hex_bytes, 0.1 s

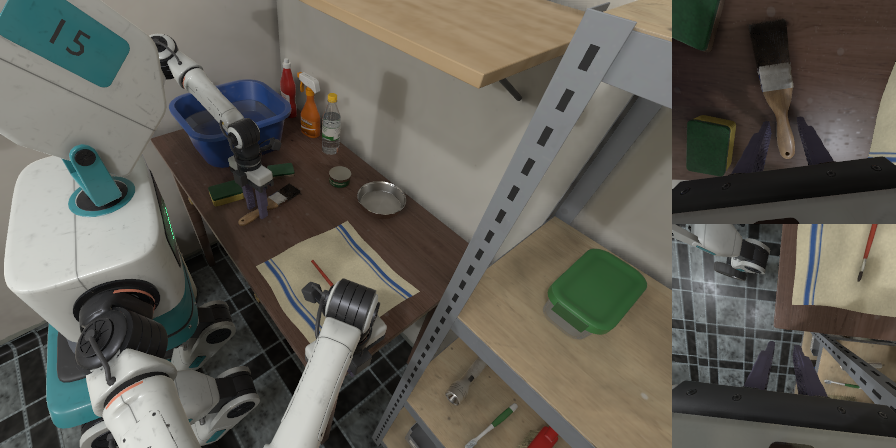R 42 683 246, 0 100 0, 82 0 58, 32. L -200 746 746, 1 100 0, 75 0 -67, 46. Base. Camera 769, 3 73 68, 100 -5 0

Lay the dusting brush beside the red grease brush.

800800800800800800C058007FE819800800800A46800800800
